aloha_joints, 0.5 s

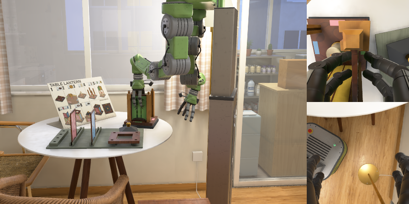R joints 89 -55 59 82 158 118 110, 158 -364 767, 30 18 -94, 52 -86 0, 126, tips 18 -74 147, 18 74 147, -18 74 147, -18 -74 147. L joints -48 1 61 39 45 -125 7, 397 -161 878, -1 -2 -100, -10 100 -2, 18, tips 19 18 146, 18 -16 147, -18 -17 146, -18 17 146. Torso joints 738. Base. Camera -265 1619 1295, 30 -93 -21, -95 -30 0
[-0.837, 0.019, 1.062, 0.677, 0.779, -2.173, 0.125, 0.14, 0.019, 0.018, 0.146, 0.018, -0.016, 0.147, -0.018, -0.017, 0.146, -0.018, 0.017, 0.146, 1.560, -0.963, 1.025, 1.432, 2.755, 2.057, 1.919, 1.00, 0.018, -0.074, 0.147, 0.018, 0.074, 0.147, -0.018, 0.074, 0.147, -0.018, -0.074, 0.147, 0.738, 0.000, 0.000, 0.000]

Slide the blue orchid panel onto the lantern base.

[-0.815, -0.029, 1.324, 0.616, 0.940, -2.427, 0.227, 0.14, 0.019, 0.017, 0.146, 0.018, -0.017, 0.147, -0.018, -0.017, 0.147, -0.018, 0.017, 0.147, 1.560, -0.964, 1.025, 1.433, 2.755, 2.057, 1.919, 1.00, 0.018, -0.074, 0.147, 0.018, 0.074, 0.147, -0.018, 0.074, 0.147, -0.018, -0.074, 0.147, 0.738, 0.000, 0.000, 0.000]
